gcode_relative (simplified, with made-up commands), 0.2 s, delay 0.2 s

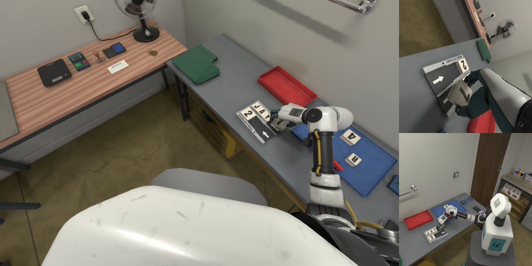R 484 -299 83, 31 -14 -94, 43 90 0, 55, tips 15 12 125, 24 83 126, 6 82 125, -10 43 56, -22 41 51. Base. Head 10 62. Camera 65 5 683, 44 9 -89, 17 -98 -1

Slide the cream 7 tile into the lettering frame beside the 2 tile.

G91 G1 X0.6 Y0.3 Z-0.3 A0.0 B0.0 C0.0 S40.6
M100 (base) 19.8 53.5 -5.2
